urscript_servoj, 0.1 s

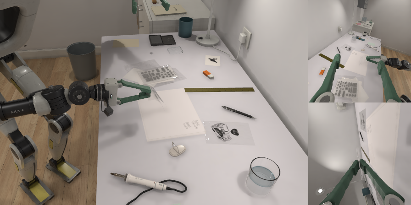R joints 56 -1 -57 85 0 -19 -71, 610 229 97, 61 77 -17, -10 -13 -99, 1. L joints 2 54 65 137 -66 11 -96, 467 440 327, 76 -49 -41, -53 -85 4, 124. Torso joints 366. Camera 1121 -404 708, -47 62 -63, 80 60 0
servoj([0.9715, -0.0169, -0.9908, 1.4786, 0.0007, -0.3256, -1.2476]) # right
rq_move(252) # right
servoj([0.0376, 0.9418, 1.1387, 2.3858, -1.1599, 0.1992, -1.6673]) # left
rq_move(0) # left
set_torso([0.366])

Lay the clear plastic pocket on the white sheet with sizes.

servoj([1.0120, -0.0883, -0.9893, 1.3702, 0.0176, -0.3411, -1.2527]) # right
rq_move(255) # right
servoj([0.0378, 0.9409, 1.1387, 2.3856, -1.1595, 0.2003, -1.6682]) # left
